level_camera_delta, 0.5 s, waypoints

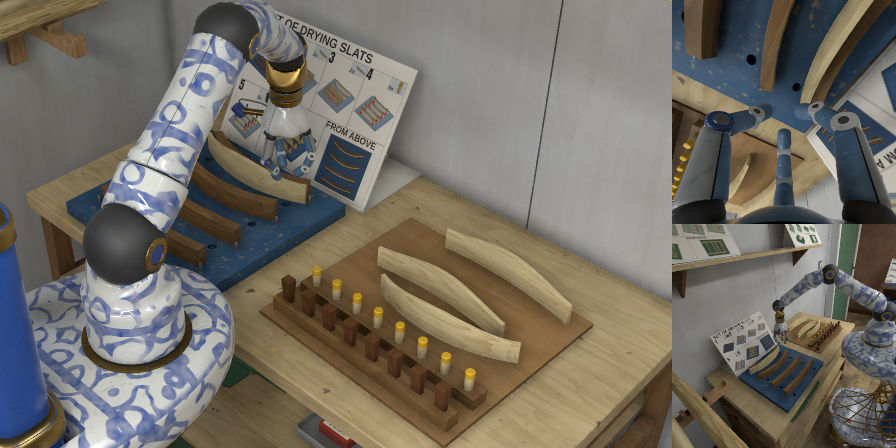R -77 1110 1645, -1 100 0, 67 1 74, 30, tips 0 -23 147, 20 11 146, -19 12 146. Base. Camera 1240, 1 60 80, 100 -2 0

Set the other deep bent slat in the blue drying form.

R625501352501497499499t500500500i500500500m500500500 B500500500
